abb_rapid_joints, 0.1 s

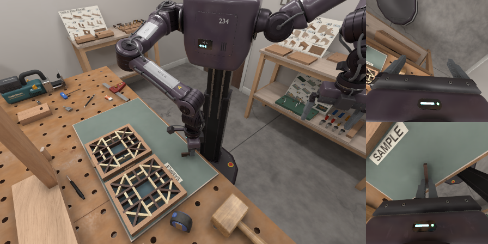R joints 80 8 -109 86 -70 -9 51, 415 18 34, 0 0 -100, -88 -47 0, 7. L joints 14 129 -19 125 -65 30 120, 329 434 290, 0 0 -100, 0 100 0, 110. Torso joints 877. Base. Camera 906 192 702, -67 -29 -68, -38 92 -2
T_ROB_R: MoveAbsJ [80.2,7.7,-108.5,86.4,-69.5,-8.6,50.9], vmax, fine, tool0;
T_ROB_R: g_MoveTo 6.8;
T_ROB_L: MoveAbsJ [13.7,129.2,-19.1,124.7,-65.0,29.5,119.8], vmax, fine, tool0;
T_ROB_L: g_MoveTo 110.0;
Set_torso [876.5];
Set_base [0.0,0.0,0.0];

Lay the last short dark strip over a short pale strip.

T_ROB_R: MoveAbsJ [81.2,8.1,-107.7,87.6,-70.7,-8.2,51.7], vmax, fine, tool0;
T_ROB_R: g_MoveTo 0.0;
Set_base [-0.1,-0.1,0.0];
